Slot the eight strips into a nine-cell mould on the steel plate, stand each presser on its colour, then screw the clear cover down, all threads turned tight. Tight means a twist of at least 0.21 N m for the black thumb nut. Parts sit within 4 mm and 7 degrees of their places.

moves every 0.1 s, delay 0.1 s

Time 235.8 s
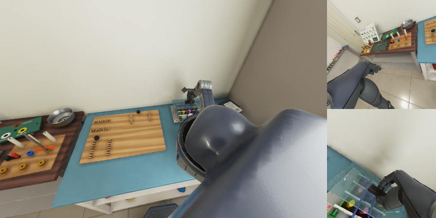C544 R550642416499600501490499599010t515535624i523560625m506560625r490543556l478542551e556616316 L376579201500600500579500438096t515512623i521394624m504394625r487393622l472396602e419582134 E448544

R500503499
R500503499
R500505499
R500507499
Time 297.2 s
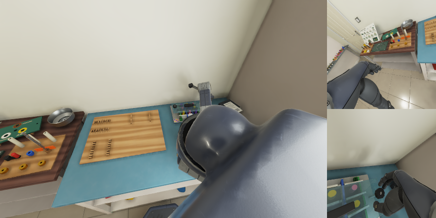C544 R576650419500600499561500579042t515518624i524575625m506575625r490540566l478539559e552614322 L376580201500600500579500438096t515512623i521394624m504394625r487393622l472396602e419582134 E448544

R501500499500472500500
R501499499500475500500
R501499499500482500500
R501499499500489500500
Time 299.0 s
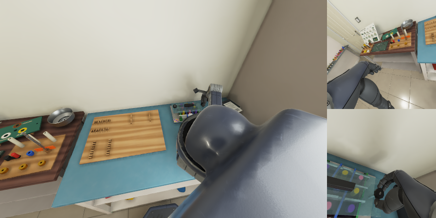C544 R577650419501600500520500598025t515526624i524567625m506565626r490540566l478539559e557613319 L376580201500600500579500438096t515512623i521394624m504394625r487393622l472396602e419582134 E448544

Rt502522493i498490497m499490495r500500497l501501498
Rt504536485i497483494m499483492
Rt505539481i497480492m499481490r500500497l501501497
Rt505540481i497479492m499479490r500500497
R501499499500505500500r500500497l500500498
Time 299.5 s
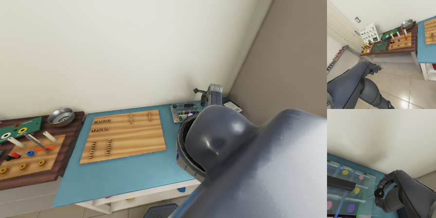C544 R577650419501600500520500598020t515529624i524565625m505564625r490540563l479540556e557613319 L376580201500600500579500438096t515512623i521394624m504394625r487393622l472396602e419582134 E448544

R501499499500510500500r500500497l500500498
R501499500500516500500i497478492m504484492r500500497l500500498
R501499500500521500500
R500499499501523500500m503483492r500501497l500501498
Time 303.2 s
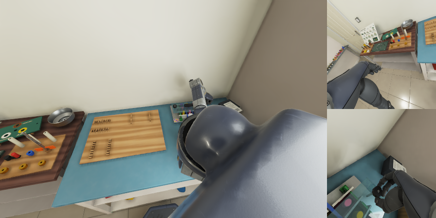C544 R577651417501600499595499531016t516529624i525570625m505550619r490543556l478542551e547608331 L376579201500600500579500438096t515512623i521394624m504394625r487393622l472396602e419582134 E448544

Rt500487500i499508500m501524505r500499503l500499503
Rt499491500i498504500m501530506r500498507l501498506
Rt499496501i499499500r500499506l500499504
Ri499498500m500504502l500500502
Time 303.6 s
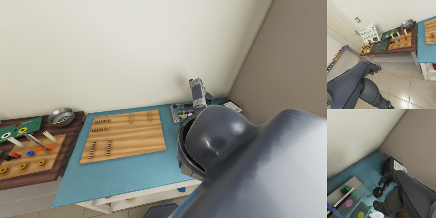C544 R577650418501600499595499532039t516519624i525577626m506568623r490541558l478541553e547608331 L376580201501600500579500438096t515512623i521394624m504394625r487393622l472396602e419582134 E448544

Rm500496501r500500502l500500502
Rt499501500m500495500r500500502
Rr500500502
Rr500500502l501500501
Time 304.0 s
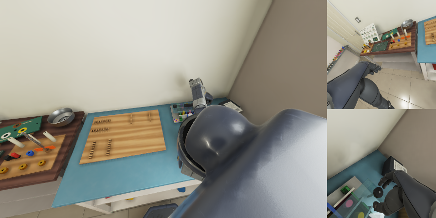C544 R577650418501600499595499532043t516517625i524576626m506576626r490540564l478540558e547608331 L376579201500600500579500438096t515512623i521394624m504394625r487393622l472396602e419582134 E448544

hold
hold
Rl500499501
R501500499
R501500499501500501500
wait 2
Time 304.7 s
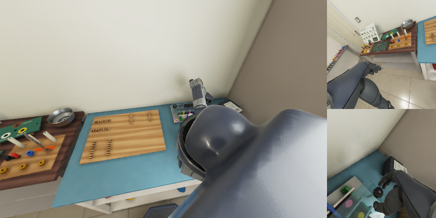C544 R577651418500600500595500532043t515518625i524576626m506576625r490540566l479539559e547608331 L376579201500600500579500438096t515512623i521394624m504394625r487393622l472396602e419582134 E448544

R499498501500494500500
R498497504500487500500
R499498503500480500500
R500499500500475500500
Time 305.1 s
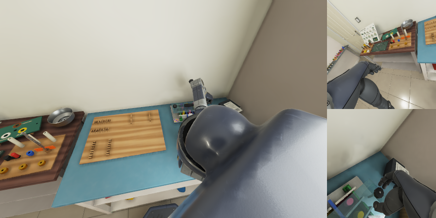C544 R577650419500600500591500541043t515518625i524576626m506576625r490540566l478539559e548609329 L376579201500600500579500438096t515512623i521394624m504394625r487393622l472396602e419582134 E448544

R501499499500473500500
R501499499500473500500
R501500499500473500500
R500500499501473500500
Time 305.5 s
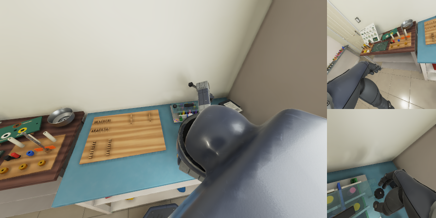C544 R577650419500600499568500573043t515518625i524576626m506576625r490540566l478539559e551614323 L376579201500600500579500438096t515512623i521394624m504394625r487393622l472396602e419582134 E448544

R500499499501473500500
R501499499500474500500e513497494
R501499499500478500500
R501499499500484500500
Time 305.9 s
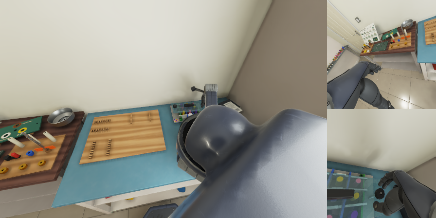C544 R577650419501600500534500594043t515518625i524576626m506576625r490540566l478539559e555615319 L376579201500600500579500438096t515512623i521394624m504394625r487393622l472396602e419582134 E448544

R500499499500492500500
hold
R501500499
hold
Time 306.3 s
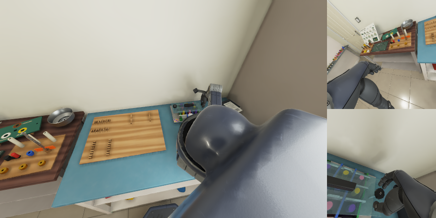C544 R577650419501600500519500598043t515518625i524576626m506576625r490540566l478539559e557614319 L376579201500600500579500438096t515512623i521394624m504394625r487393622l472396602e419582134 E448544

Rt500503500i500497500m500497500
Rt501511498i500495499m500495499r500500499l500500499
R502499499t500503500i500497500m500497500r499500500l501500500
Rt500504500i500495500m500496500r499500500
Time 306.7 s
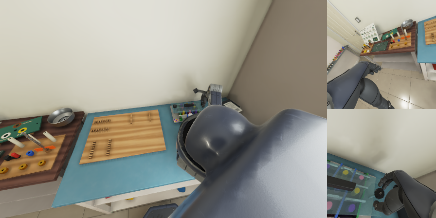C544 R577650419501600500520500598036t515522624i524573625m506573625r490540566l478539559e557614319 L376579201500600500579500438096t515512623i521394624m504394625r487393622l472396602e419582134 E448544

Rm500496501r500500501l500500501
Rt500503500i500495500m500496500r501500500
Rt500504500i500495500m500495500
Rt500504500i500498500m500495500
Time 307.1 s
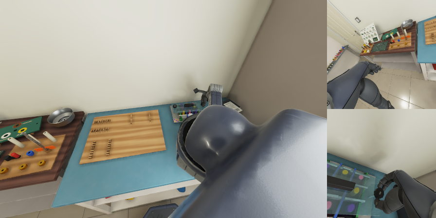C544 R577650419501600500520500598028t515525624i524568625m506568625r490540566l478539560e557614319 L376579201500600500579500438096t515512623i521394624m504394625r487393622l472396602e419582134 E448544

Rt500499500i500501500m500495500
Rt500506499i499495499m500497499
Rt502522493i498487496m500491495r499500497l501500498
R500500499t502525492i498486496m499490495
Rt503527490i498485495m499488495r500500497l501500497
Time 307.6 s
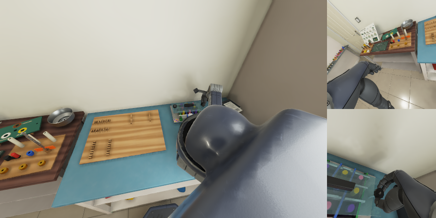C544 R577650419501600500520500598022t515528624i524566625m506564625r490540565l479539559e557614319 L376579201500600500579500438096t515512623i521394624m504394625r487393622l472396602e419582134 E448544

R500499499500505500500t503528489i498485495r500500497l501500497
R501499499500510500500m500488495
R501499499500516500500t504531487i497483494m500485493r500500497l500500498
R501499499500521500500t506535484i497481493m500483492r500500497l500500498
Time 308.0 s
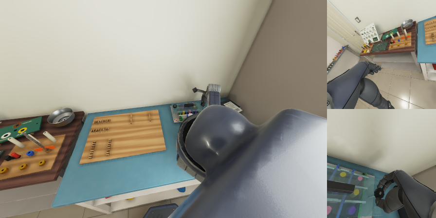C544 R577650419501600500530500596021t513529624i524566625m506564625r490540561l479539556e556614319 L376579201500600500579500438096t515512623i521394624m504394625r487393622l472396602e419582134 E448544

R501499499500523500500t508538482i497479492m499481491l500500498
R500499499500523500500t510538482i497480493r500501497l500501498
R500499499500523500500t512538482l500501498
R501499499500523500500t514537483
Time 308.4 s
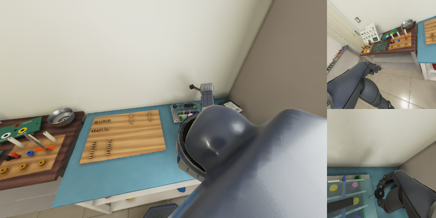C544 R577650419500600500560500580018t507531623i525564625m507564625r490540558l479540553e553615321 L376579201500600500579500438096t515512623i521394624m504394625r487393622l472396602e419582134 E448544

R501499499500523500500t517537483r500501499l500501499
R500499498500524500500
R500498498500524500500t521537482i495482493m498480490r499502499l500501499
R500498498500522500500
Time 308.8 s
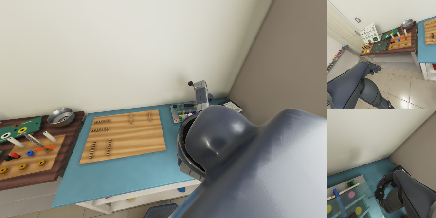C544 R577650419501600500583500555016t504532622i526563625m507564625r490541557l478541552e549613325 L376579201500600500579500438096t515512623i521394624m504394625r487393622l472396602e419582134 E448544

R500498498500516500500t524536481i495481492
R499498500500508501500t523536481i496479491m501487494
R498498503500505500500i496476490m502494497
R498498505501504500500t519534482i495474489m501499500
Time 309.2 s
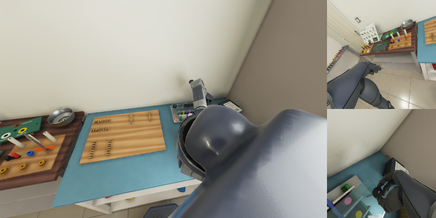C544 R577651418500600499593500537009t511534622i525566625m505551619r490543556l478541551e547610330 L376580201500600500579500438096t515512623i521394624m504394625r487393622l472396602e419582135 E448544

R497497507501503500500m501502501
R497497507501502500500
R498497508502501501500t508531485i504481493m500496498
R498497509
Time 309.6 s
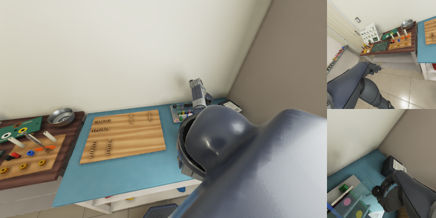C544 R577651417501600498595500532006t512536622i517564624m505551619r490543556l478541551e546609332 L376580202500600500579500438096t515512623i521394624m504394625r487393622l472396602e419582135 E448544

Rt508533484i502477492m500493498
R496497510502498500500
R500501501500500500500
R500502501t510533483i500476491m499492496
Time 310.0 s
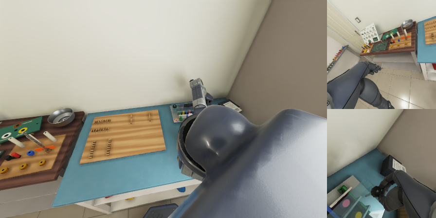C544 R578651417501600498595500530001t510540621i520562625m506549620r490543556l478541551e546608332 L376580202500600500579500438096t515512623i521394624m504394625r487393622l472396602e419582135 E448544

hold
Rt506524486i499481492m500487493
Rt504516490m501490495
Rt504510494i496482492m501495498
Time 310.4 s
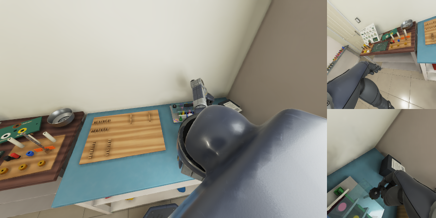C544 R579651416501600498596500528000t516562613i524555624m504543617r490543556l478541551e545608331 L376579201500600500579500438096t515512623i521394624m504394625r487393622l472396602e418582134 E448544

Rm500497500
Rt502509495m500496499
Rt500505497i492486494m500497499
Rt497491505i494497498m500508503r500499502l500499501
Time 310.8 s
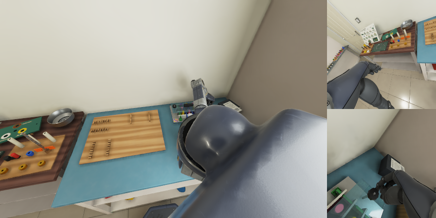C544 R580651416501600497596500528000t520564612i528552623m505542618r490543556l478541551e545608331 L375579201500600500579500438096t515512623i521394624m504394625r487393622l472396602e418582135 E448544

Rt496467511i498513501m501521506r500499503l500499503
Rt498459513i501520501m500534508r500499506l501499505
Rt498460512i502521501r500499505l501499504
Rt497455511i500515501m500521504
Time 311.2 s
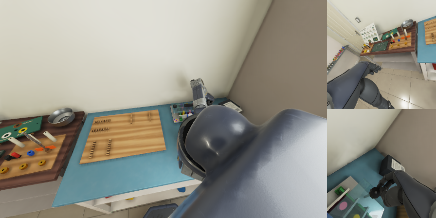C544 R580650417501600498596499528000t515555616i525568625m505564624r490541561l478540555e546608332 L376579201500600500579500438096t515512623i521394624m504394625r487393622l472396602e419582135 E448544

Rt501456507i499505500m501506500r500500502l500500502
Rt503452505i499500500r500500502
Rt505449504i499498500r500500502l500500502
Rt506447502r500500502
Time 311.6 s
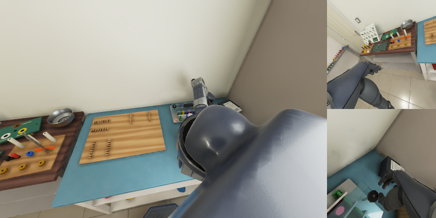C544 R580650417502600499596499529019t512542619i525577625m506576625r490541563l478540557e546608332 L375579201500600500579500438096t515512623i521394624m504394625r487393622l472396602e418582134 E448544

Rt508454500l501500501
Rt502503500i499499500r500499501l501500501
Rt499522502
Rt499524502
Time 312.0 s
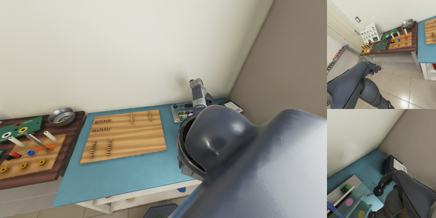C544 R578651417500600498595500530067t518494623i524576625m506576625r490541565l479540559e546608331 L376580201501600500579499438096t515512623i521394624m504394625r487393622l472396602e420582134 E448544

Rt499518500
Rt498513499
R499500503500496500500t497510499
R497497507501492500500
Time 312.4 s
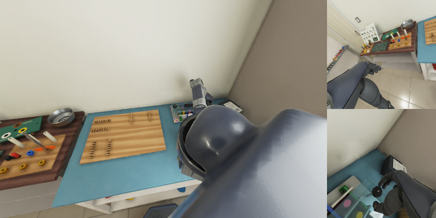C544 R578651417500600498595501531041t516519624i523575625m506576625r490540566l479540559e546608331 L376580201500600500579500438096t515512623i521394624m504394625r487393622l472396602e419582134 E448544

R498496506502488500500
R499498501501486500500t500497501
R500500499501485500500t501495501
R500499499501484500500
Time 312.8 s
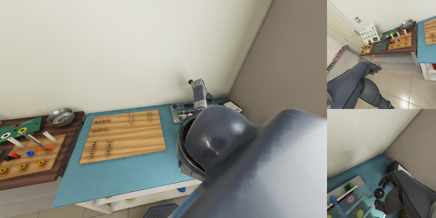C544 R577650419500600499588500548038t514522624i523575625m506576625r490540566l479540559e547610329 L376579201500600500579500438096t515512623i521394624m504394625r487393622l472396602e419582134 E448544

R501499499500484500500
R500499500500484500500
R500500499500484500500t500499500
R501499499500484500500
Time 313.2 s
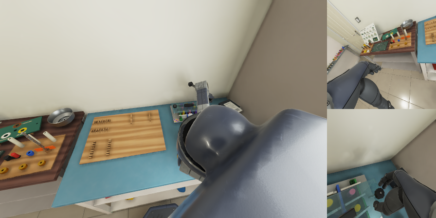C544 R577650419501600500573500568041t515519624i523575625m506576625r490540566l479540559e549614325 L376579201500600500579500438096t515512623i521394624m504394625r487393622l472396602e419582134 E448544

R501499499500484500500
R501500499500484501500
R501499499501487501500
R500499499501490500500
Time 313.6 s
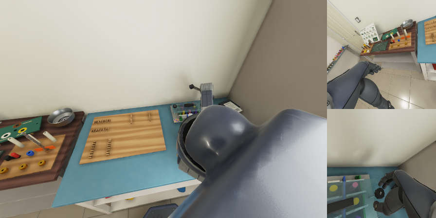C544 R577650419500600500555500584042t515519624i523575625m506576625r490540566l479540559e551615322 L376579201500600500579500438096t515512623i521394624m504394625r487393622l472396602e419582134 E448544

R500499499500494500500
hold
hold
R501500499t500502500i500499500m500499500
R502500499t500505500i500498500m500498500
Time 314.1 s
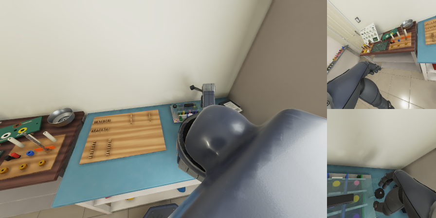C544 R577650419500600500548500587042t515518624i523575625m506576625r490540566l479540559e552615321 L376580201500600500579500438096t515512623i521394624m504394625r487393622l472396602e419582134 E448544

Rt501518496i499492499m500492498r500501498l500500499
Rt500505500i500496500m500495500r500500501l500499500
Rt500502501i500496501m500496501r500500501
Rt500495501i501497501m500497501
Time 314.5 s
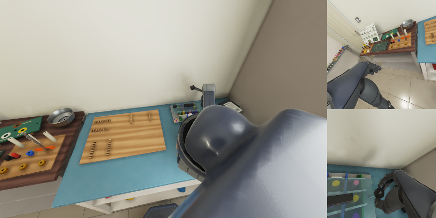C544 R577650419500600500549500587027t515527623i523569625m506570624r490540565l478539559e552615321 L376579201500600500579500438096t515512623i521394624m504394625r487393622l472396602e419582134 E448544

Ri500495500m500496500
Rt500497500i500493500m500495500
Ri500498500m500495500
Rt500504499i500497499m500499499
Rt502520495i499490496m500492496r500500498l501501499
Rt503534488i498482494m499486493r500500497l501500497
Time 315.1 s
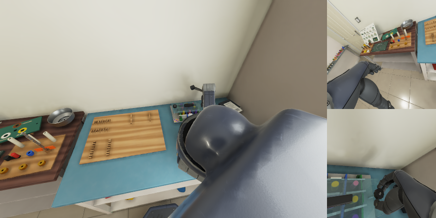C544 R577650419500600500549500587027t515523624i524566626m506565625r490540566l478539559e552615321 L376579201500600500579500438096t515512623i521394624m504394625r487393622l472396602e419582134 E448544

Rt505538483i497478491m499482491r500500497l501501497
Rr500500497
R500498499500504500500t505537483i495477491m500483492r500500497l501501498
R500498499500509500500r500500497l500500498
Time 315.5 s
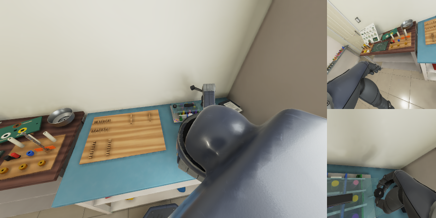C544 R577650419500600500549500587020t515529623i526565625m505562624r490540563l479540556e552615321 L376579201500600500579500438096t515512623i521394624m504394625r487393622l472396602e419582134 E448544

R500499500500513500500i495476491r500500497l500500498
R500499499500517500500
R500498499500519500500t509537483i497477491r500501497l500501498e497495507
R500499499500520500500
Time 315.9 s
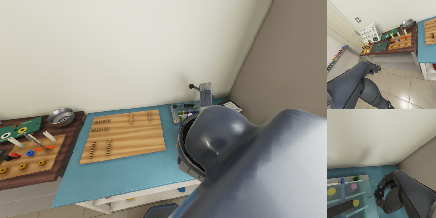C544 R577650419500600500564500577019t510529623i524564625m505563624r490540559l479540554e550615322 L376579201500600500579500438096t515512623i521394624m504394625r487393622l472396602e419582134 E448544

R500499498500520500500t513537483m500481491l500501498
R500498498500518500500
R500498498500514500500t517537483r500501499l500501499
R500499498500510500500
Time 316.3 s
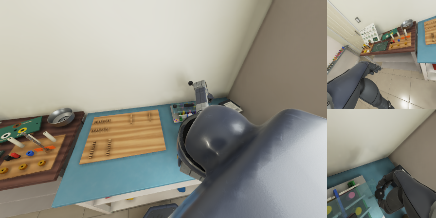C544 R577650419500600500583500556018t506530623i526561625m507564625r490541557l478541552e548612326 L376579201500600500579500438096t515512623i521394624m504394625r487393622l472396602e419582134 E448544

R501499497499508500500t519537482m498479490r500501499
R501498497499507500500
R500499497499507500500t521538482r499501499
R500499497500507500500
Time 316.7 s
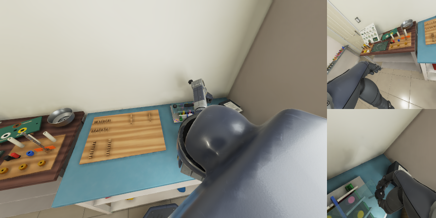C544 R577650419500600500589500546018t506530623i526561625m508565625r490542556l478542551e547610329 L376579201500600500579500438096t515512623i521394624m504394625r487393622l472396602e419582134 E448544

R500499497500506501500t522538481i494480491m496477489
R501499497499505501500
R501499497499504500500
R501498498500504500500t522538481i493478490m501480490r500501500
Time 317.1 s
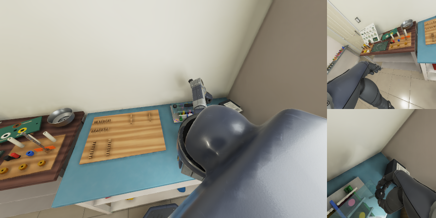C544 R577650419500600500592500539018t506530623i527561625m506565625r490542556l478542551e546609330 L376579201500600500579500438096t515512623i521394624m504394625r487393622l472396602e419582134 E448544

R501498498500505500500
R500499499500499500500
hold
hold
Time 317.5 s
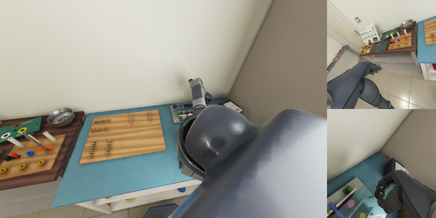C544 R577650419501600500593499537017t508530623i526562625m505563625r490543556l478542551e546609331 L376579201500600500579500438096t515512623i521394624m504394625r487393622l472396602e419582134 E448544

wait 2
Rt515526491i495484494m500487495
Rt504506499i499496499m500497499
Rt500499500i500501500m500501500
Rt500498500i500502500m501502500
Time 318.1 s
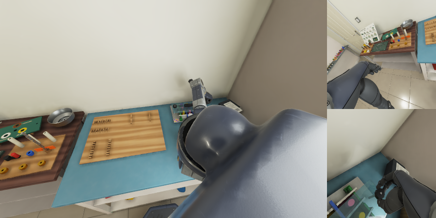C544 R577650419501600500592499538019t507529623i527563625m504564625r490543556l478542551e546609331 L376579201500600500579500438096t515512623i521394624m504394625r487393622l472396602e419582134 E448544

Rt501497500i500504500m500503500
Rt502495500i499505500m500505500r500499501l500500501
Rt505490501i500511500m501512500r500498503l501498503
Rt505492501i498509500m502509500r500499503l501497504
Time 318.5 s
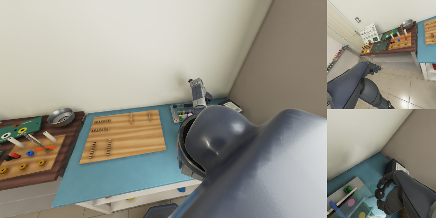C544 R577650419501600500593500537027t508526623i527567626m504568625r490543556l478542551e546609331 L376579201500600500579500438096t515512623i521394624m504394625r487393622l472396602e419582134 E448544

Rt505495501m501504500r500499506l500499504
Ri498501500r500499505l500500503
Rm500499500r500500504l500500503
Rr500500502
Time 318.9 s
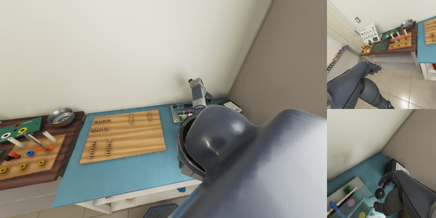C544 R577650419501600500593500537043t514518624i524576626m506576625r490541563l478540556e546609331 L376579201500600500579500438096t515512623i521394624m504394625r487393622l472396602e419582134 E448544

Rt501501500r500500502l501500502
hold
Rl501500501
R501497499r500500501
R500490499
R498484499500498500500
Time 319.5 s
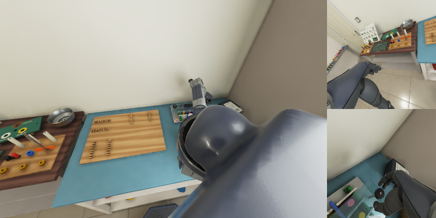C544 R577650419501600500593500537042t515518624i524576626m506576625r490541566l479540559e546609331 L376579201500600500579500438096t515512623i521394624m504394625r487393622l472396602e419582134 E448544

R491482498500491500500
R484485497500485500500
R480489496500483500500
R478492496500482500500
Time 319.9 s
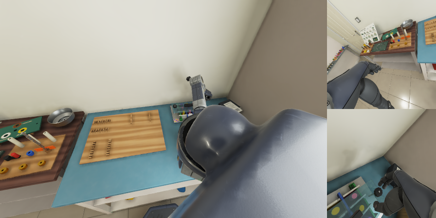C544 R573643419501600500587499549042t515518624i524576626m506576625r490541566l479540559e546611329 L376579201500600500579500438096t515512623i521394624m504394625r487393622l472396602e419582134 E448544

R476495497500481501500
R476497497500481501500
R477498496500482500500
R477499496500482500500
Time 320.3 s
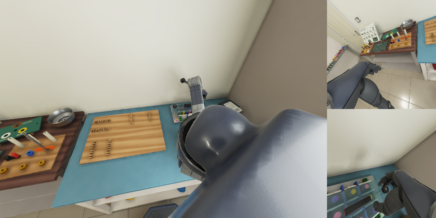C544 R561641418501600500568500574042t515518624i524576626m506576625r490541566l479540559e545616324 L376580201500600500579500438096t515512623i521394624m504394625r487393622l472396602e419582134 E448544

R477499497500482500500
R477499497500482500500e502504493
R476499497500482501500
R476500496500482501500
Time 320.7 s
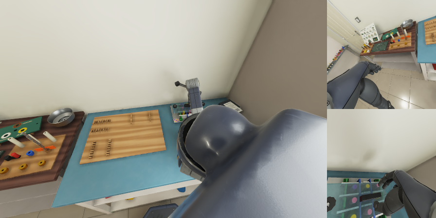C544 R550641416501600500545499589042t515518624i524576626m506576625r490541566l479540559e545619321 L376580201500600500579500438096t515512623i521394624m504394625r487393622l472396602e419582134 E448544

R476500496500481501500
R477499497500481500500
R477500497500482500500
R476501496500482501500
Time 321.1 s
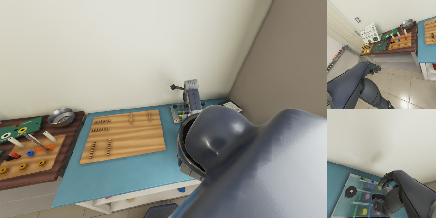C544 R539641415501600500517500598042t515518624i524576626m506576625r490541566l479540559e545620318 L376580201500600500579500438096t515512623i521394624m504394625r487393622l472396602e419582134 E448544

R476502496500482501500
R477503497500482500500
R478505497500482500500
R479508497500483500500
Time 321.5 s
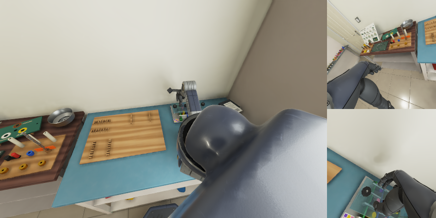C544 R529642414501600500489500599042t515518624i524576626m506576625r490541566l479540559e544621318 L376580201500600500579500438096t515512623i521394624m504394625r487393622l472396602e419582134 E448544

R483512497500487500500
R489514498500492501500
R495514499
R500511499e502502498
